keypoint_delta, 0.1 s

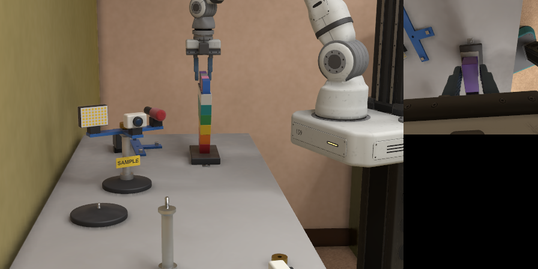R 5 283 2067, 0 100 0, 100 0 6, 31. Base. Camera 533, 0 22 97, 100 0 0

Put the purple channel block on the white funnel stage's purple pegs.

R500500500492501499508500500 B500500500
